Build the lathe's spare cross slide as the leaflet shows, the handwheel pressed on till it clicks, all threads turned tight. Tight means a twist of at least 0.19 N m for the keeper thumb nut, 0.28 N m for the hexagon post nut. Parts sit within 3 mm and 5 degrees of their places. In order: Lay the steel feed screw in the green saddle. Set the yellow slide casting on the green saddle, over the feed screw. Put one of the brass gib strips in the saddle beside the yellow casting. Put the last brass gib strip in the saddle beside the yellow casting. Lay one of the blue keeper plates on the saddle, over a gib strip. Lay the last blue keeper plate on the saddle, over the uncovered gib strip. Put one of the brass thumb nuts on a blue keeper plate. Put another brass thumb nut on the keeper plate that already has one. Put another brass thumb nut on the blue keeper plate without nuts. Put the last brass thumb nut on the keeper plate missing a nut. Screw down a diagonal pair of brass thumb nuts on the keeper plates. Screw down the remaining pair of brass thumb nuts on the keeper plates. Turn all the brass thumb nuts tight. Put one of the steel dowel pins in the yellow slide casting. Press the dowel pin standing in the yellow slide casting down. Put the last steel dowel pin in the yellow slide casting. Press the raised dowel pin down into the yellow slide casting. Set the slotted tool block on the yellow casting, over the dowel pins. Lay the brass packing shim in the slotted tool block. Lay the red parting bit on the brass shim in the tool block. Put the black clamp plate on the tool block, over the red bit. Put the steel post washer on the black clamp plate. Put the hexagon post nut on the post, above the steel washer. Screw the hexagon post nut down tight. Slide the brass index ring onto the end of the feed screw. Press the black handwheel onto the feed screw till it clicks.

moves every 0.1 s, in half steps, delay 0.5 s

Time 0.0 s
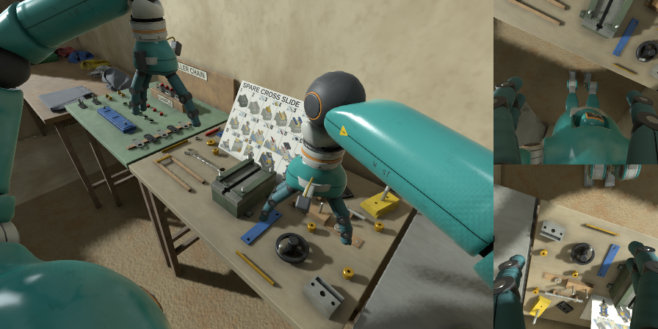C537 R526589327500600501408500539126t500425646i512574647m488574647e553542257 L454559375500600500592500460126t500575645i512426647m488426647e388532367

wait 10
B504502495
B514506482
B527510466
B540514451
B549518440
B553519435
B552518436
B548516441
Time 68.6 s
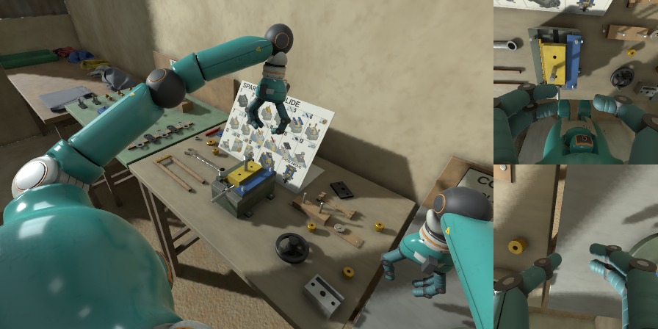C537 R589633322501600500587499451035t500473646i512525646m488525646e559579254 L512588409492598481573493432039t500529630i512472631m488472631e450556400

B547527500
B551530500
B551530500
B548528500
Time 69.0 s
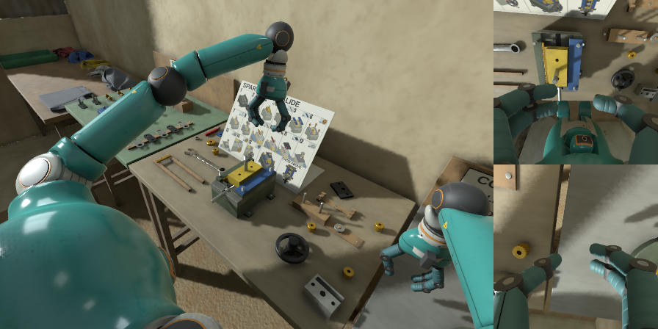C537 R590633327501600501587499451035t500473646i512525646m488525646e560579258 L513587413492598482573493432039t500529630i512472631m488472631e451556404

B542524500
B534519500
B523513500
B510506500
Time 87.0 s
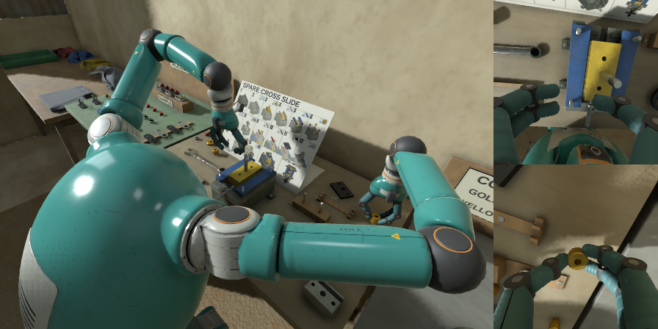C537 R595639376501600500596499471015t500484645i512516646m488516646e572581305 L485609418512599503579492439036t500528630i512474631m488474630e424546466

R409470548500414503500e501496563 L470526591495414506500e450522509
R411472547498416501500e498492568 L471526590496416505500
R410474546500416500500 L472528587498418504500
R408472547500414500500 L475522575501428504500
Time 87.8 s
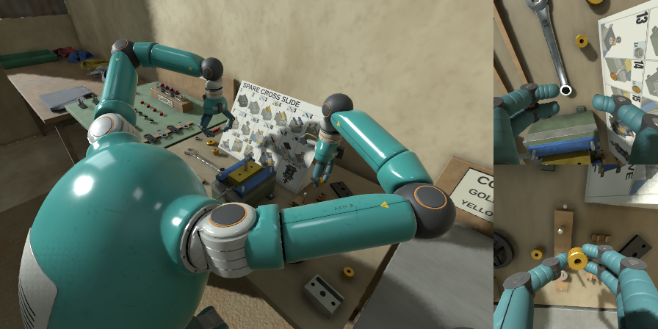C537 R554622397501600500552500585015t500484645i512516646m488516646e573577326 L472619457503600500580497560036t500528630i512474631m488474630e397555472

R448516528500452500500
R473516514501474502500
R494504505501492502500
R500500500
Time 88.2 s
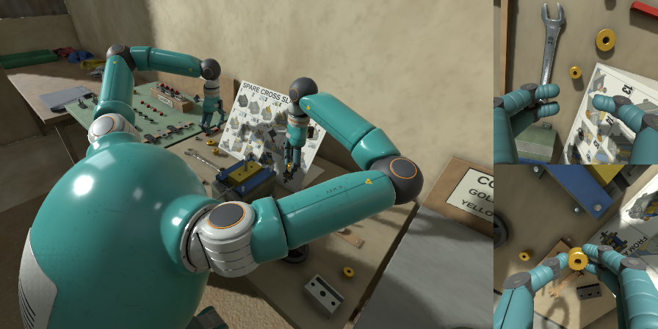C537 R536617406501600500497500600015t500484645i512516646m488516646e569576344 L467623470500600500550499587036t500528630i512474631m488474630e393559473

L500500500
hold
R502504499503500500500
R502508496506500501500
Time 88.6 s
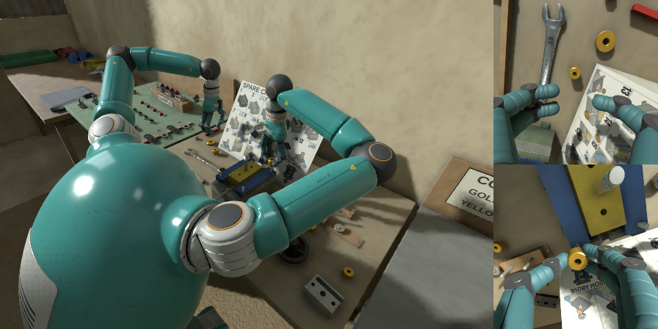C537 R521617414500600501452500588015t500484645i512516646m488516646e565577356 L467623470500600500548499588036t500528630i512474631m488474630e393559473

R500510497
R500510500
R500510500
R500510500
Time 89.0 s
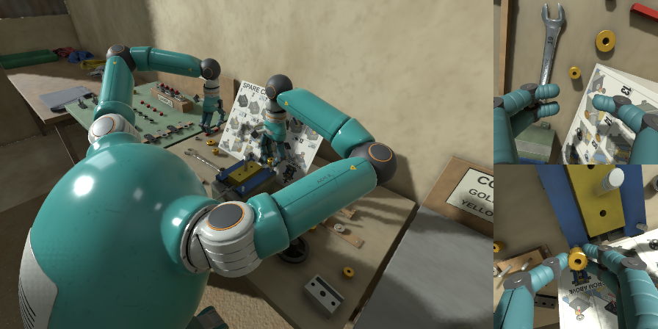C537 R521618414500600501452499588015t500484645i512516646m488516646e565577356 L467622470501600500548499588036t500528630i512474631m488474630e393559473

R500510500
R500510500
R500510500
R500510500
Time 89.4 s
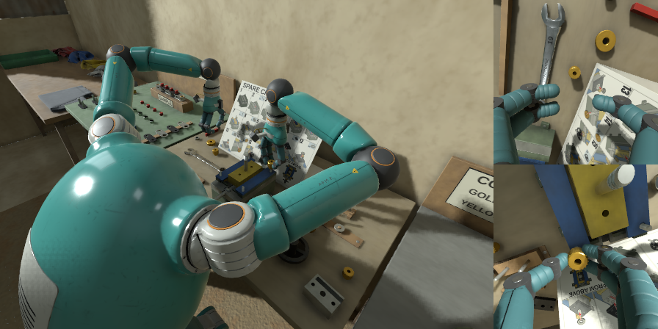C537 R521620413500600503452497588015t500484645i512516646m488516646e566579354 L467622470501600500548499588036t500528630i512474631m488474630e393559473

hold
hold
R499504498500546500500
R499504498500592500500
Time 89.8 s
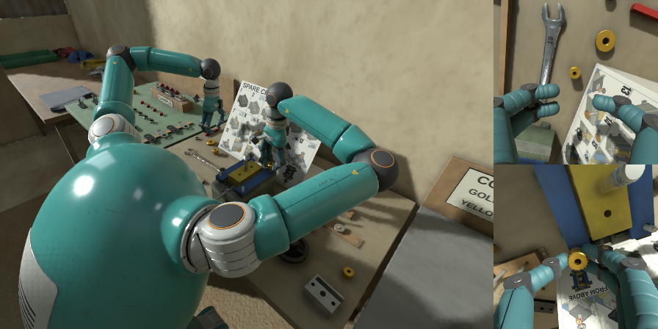C537 R521622413500600503452497588015t500484645i512516646m488516646e566580354 L467622470501600500548499588036t500528630i512474631m488474630e393559473

R497502500500610500500
R497504500500610500500e496480501
R497504500500610500500
R498502501500612500500
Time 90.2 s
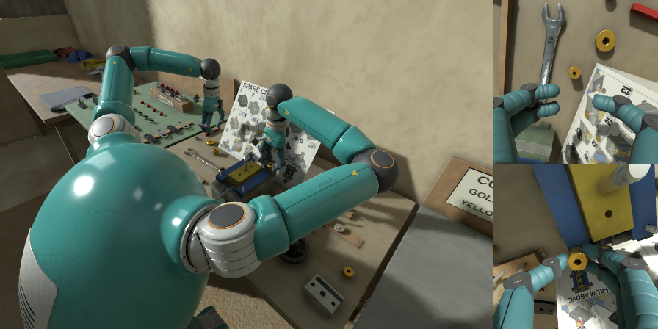C537 R521623413500600503456497590015t500484645i512516646m488516646e566580354 L467622470501600500548499588036t500528630i512474631m488474630e393559473

R498502501498610501500
R498502501498610501500
R500504500498612501500e496482501
R500502500500608503500 L500500500
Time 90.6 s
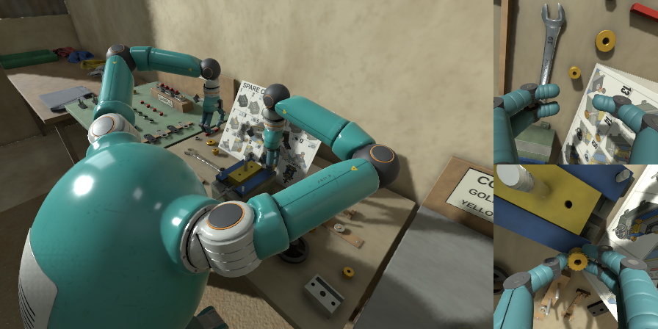C537 R521623413502600503524496597015t500484645i512516646m488516646e565577354 L467622470501600500548499588036t500528630i512474631m488474630e393559473

R501502502501610502500
R501504502501610502500
R502502499500610500500e496482495
R502502499500610500500
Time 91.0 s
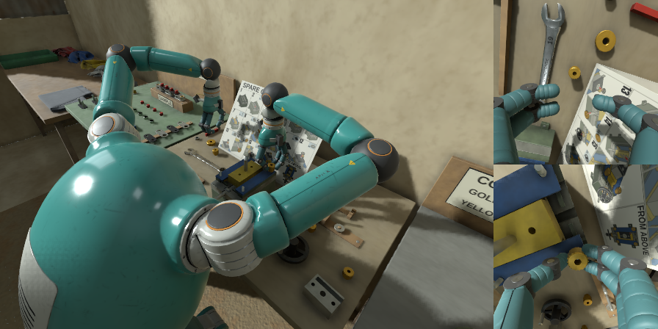C537 R520623414503600500593497537015t500484645i512516646m488516646e564575355 L467623470501600500548499588036t500528630i512474631m488474630e393558473

R502502499501610502500
R500502497501610502500
R500504497500610500500e495478494
R500504497499610498500
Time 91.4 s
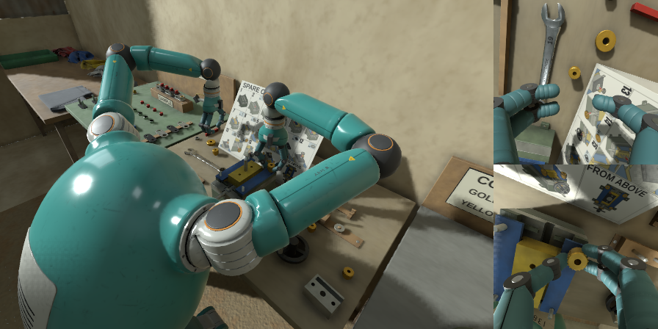C537 R520623414501600500590499457015t500484645i512516646m488516646e564572355 L467623470501600500548499587036t500528630i512474631m488474630e393558473

R500502497499610498500
R500502497500610500500
R499504496500608500500
R498504497500608500500
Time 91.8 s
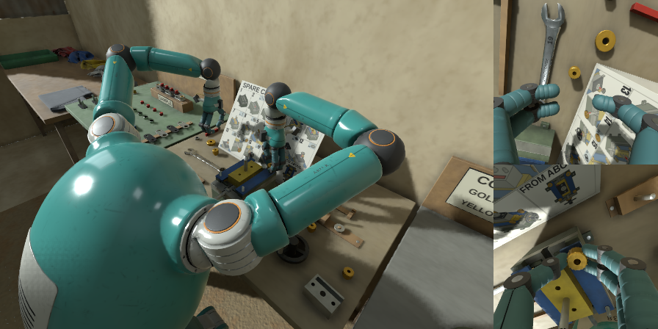C537 R521623414500600500528500404015t500484645i512515646m488516646e563568353 L467622470501600500548499588036t500528630i512474631m488474630e393558473

R498504497498608501500e492478496
R498504497498608501500
R498504497499608498500
R498504497499608498500
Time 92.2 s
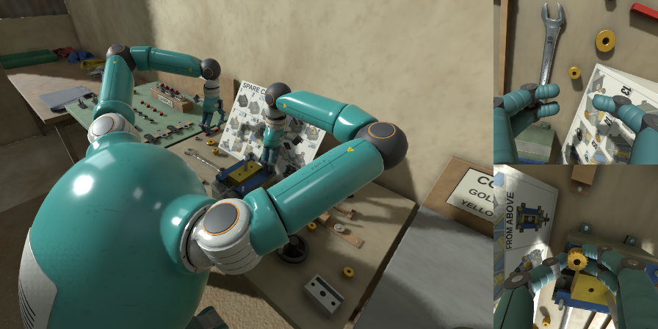C537 R521623414500600500457500410015t500483645i512515646m488516646e562564352 L467623470501600500548499588036t500528630i512474631m488474630e393558473

R496504498500610500500
R498504497500602500500e490480497
R497504500498562501500
R497504500498522501500
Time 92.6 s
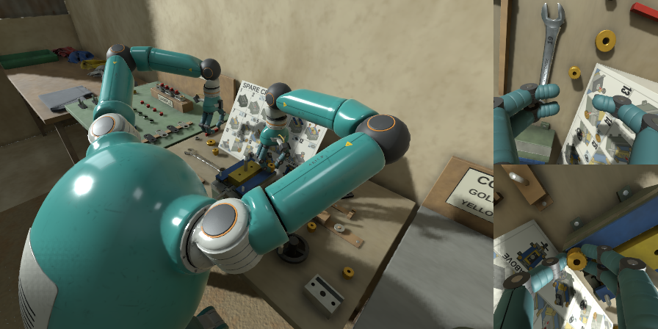C537 R521623414500600500402500481015t500483645i512515646m488515646e561559351 L467623470500600500548499588036t500528630i512474631m488474630e393559473

hold
hold
R499498498t500512496i500492497m500491497
R499494498500500500500t500504499i500497499m500497499
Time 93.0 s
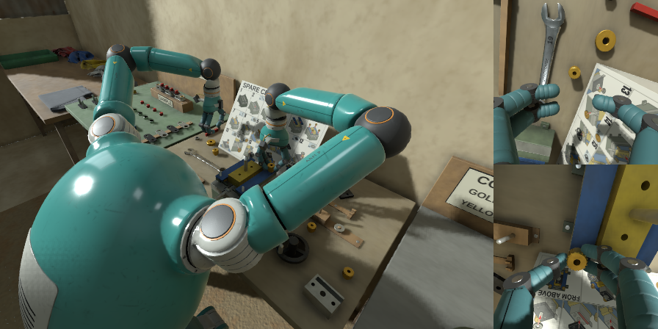C537 R521623414500600500416500554015t500483645i512515646m488515646e559555350 L467623470500600500548499588036t500528630i512474631m488474630e393559473

Rt500499500i500501500m500501500
Rt500498500i500502500m500502500
Rt500497500i500503500m500503500
R500498500t500497500i500504500m500503500
hold
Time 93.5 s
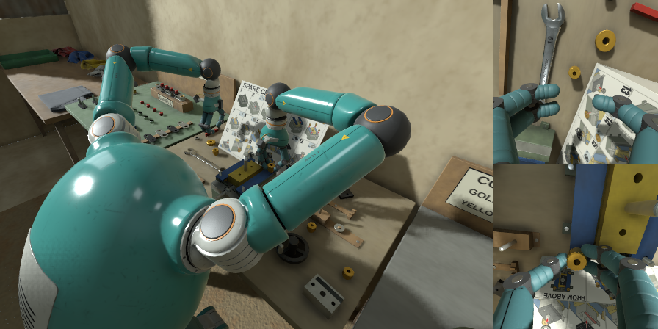C537 R521623414500600500418500558015t500483645i512515646m488516646e559555350 L467623470501600500548499588036t500528630i512474631m488474630e393559473

Ri500503500m500502500
R500494500t500497499i500504500m500503500
R502468496500490500500t500495499i500505500m500505500
R507446490500476500500t500496500
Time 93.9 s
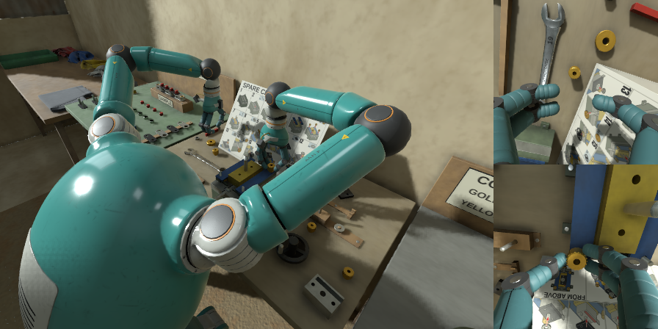C537 R521622414500600500418500558020t500480646i512517646m488518646e559554350 L467622470501600501548499588036t500528630i512474631m488474630e393559473

R517458475500448500500
R526484464500420500500
R530500459500408500500e523516456
R528506457500404500500e522518455
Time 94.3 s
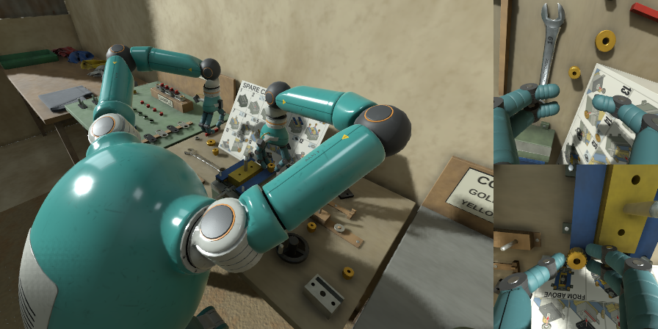C537 R521622414500600500418500558025t500478646i512520646m488520646e559554350 L467623470501600500548499588036t500528630i512474631m488474630e393559473

R527514458498404501500e523526456
R528526457498404501500e523530454
R530530459501404502500
R528532457501402502500
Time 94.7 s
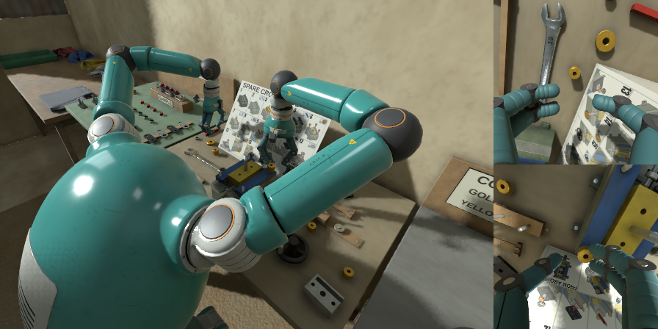C537 R524614409500600500403500523034t500474646i512525646m488525646e561554344 L467623470501600500548499588036t500528630i512474631m488474630e393559473

R527532458500404500500
R527534458500404500500e510524453
R527532458500404500500e506520451
R528532457500404500500e505522449
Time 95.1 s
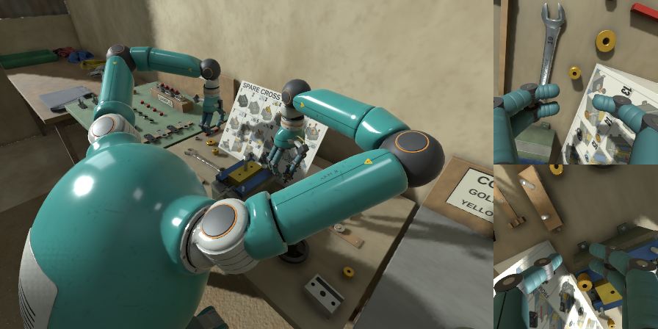C537 R531617399500600500412500453034t500474646i512525646m488525646e566559333 L467623470501600500548499588036t500528630i512474631m488474630e393559473

R530532459500406500500e502520449
R530532459500404500500e500516448
R527532458500404500500
R527530458500406500500
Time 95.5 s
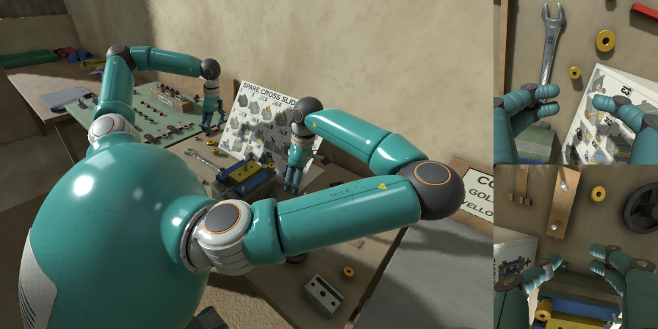C537 R537623391500600500458500409034t500474646i512525646m488525646e570566323 L467623470501600500548499588036t500528630i512474631m488474630e393559473

R523530464500418500500
R518524474500434500500
R509514486500464500500
R504504495500488500500
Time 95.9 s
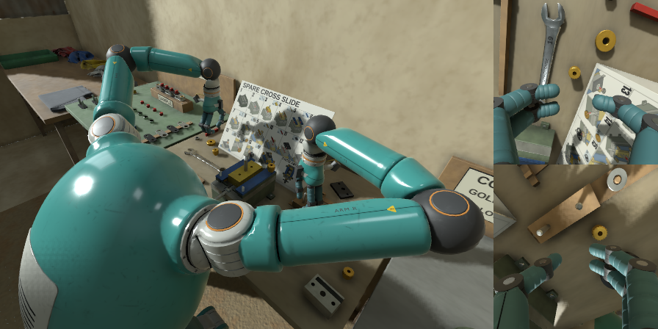C537 R544631380500600500538500407034t500474646i512525646m488525646e571570311 L467623470501600500548499588036t500528630i512474631m488474630e393559473

hold
hold
hold
hold
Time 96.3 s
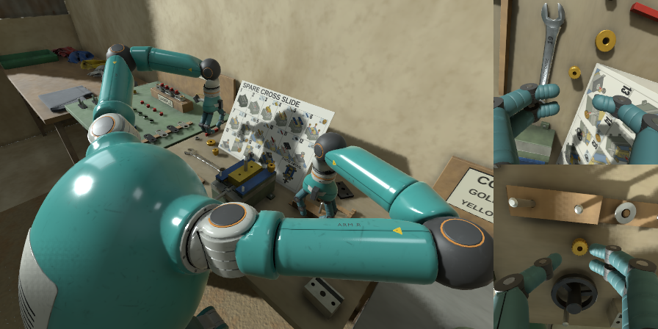C537 R549638373500600500584500446034t500474646i512525646m488525646e570574301 L467623470501600500548499588036t500528630i512474631m488474630e393559473

R498520501
R500538503
R501540502
R500532500
R500520500
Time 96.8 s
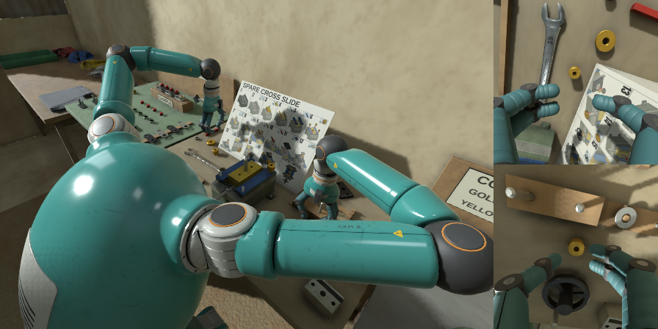C537 R550638372500600500587500451034t500474646i512525646m488525646e570574300 L467623470501600500548499588036t500528630i512474631m488474630e393559473

hold
hold
hold
Rt500505500i500495500m500495500
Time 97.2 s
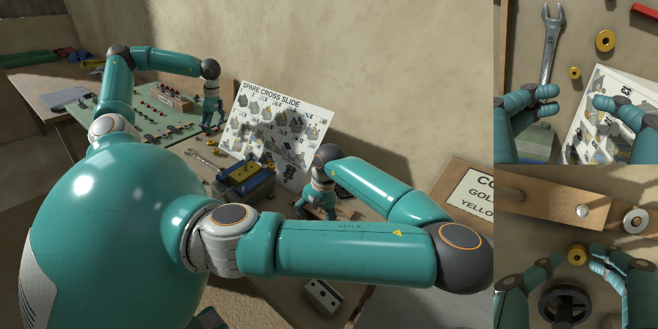C537 R550645372500600500587500451034t500474646i512525646m488525646e570576301 L467623470501600500548499588036t500528630i512474631m488474630e393559473

hold
Rt500506500m500495500
Rt500506500i500495500m500495500
Rt500505500i500495500m500495500
Rt500505500i500495500m500495500
Rt500501500i500495500m500499500
